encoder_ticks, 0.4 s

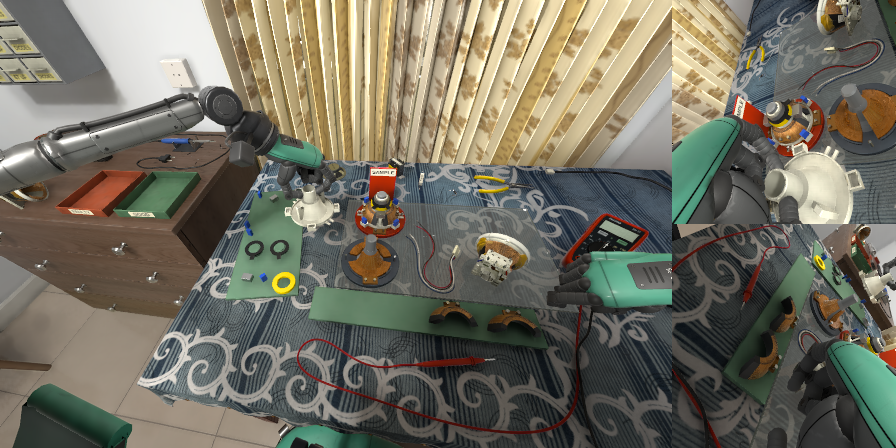R joints 103 79 -106 109 125 -57 -90, 449 -259 62, 20 6 -98, -16 99 3, 23, tips 17 21 106, 17 73 107, 6 44 74, -10 40 66, -22 40 59. L joints 96 70 -85 108 100 -56 -22, 522 217 138, 1 1 -100, -56 83 0, 12, tips 17 -28 107, 17 -65 108, 6 -45 62, -10 -43 55, -22 -42 51. Torso joints 180. Base. Head 18 36. Camera 172 27 473, 63 25 -73, 30 -95 -6
3222,2952,840,3283,3467,1403,1023,23,17,21,106,17,73,107,6,44,74,-10,40,66,-22,40,59,3142,2846,1084,3274,3191,1416,1794,12,17,-28,107,17,-65,108,6,-45,62,-10,-43,55,-22,-42,51,180,0,0,2048,2253,2457

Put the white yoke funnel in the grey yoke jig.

3246,2950,812,3283,3472,1408,1020,22,17,21,106,17,73,107,6,43,74,-10,40,66,-22,40,59,3210,2800,1031,3415,2935,1418,2266,0,17,-33,104,19,-57,105,6,-45,62,-10,-43,56,-21,-41,51,181,0,0,2048,2253,2457
